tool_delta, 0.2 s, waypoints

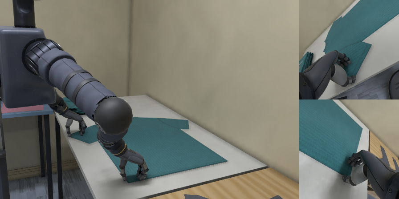R -41 588 972, 1 100 0, 90 -1 43, 41, tips 15 19 124, 21 75 125, 4 75 125, -12 76 122, -28 78 109. L -360 587 1362, 0 100 0, -90 0 -44, 41, tips 15 -19 124, 21 -75 125, 4 -75 125, -12 -76 122, -28 -78 109. Base. Camera 603, 1 27 96, 100 -5 0

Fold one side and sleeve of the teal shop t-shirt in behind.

R499500503501500500502t500500500i500501500m500503501r500500500l500500500 L500500503500500500501t500500501i500500500m500500500r500500500l500500500
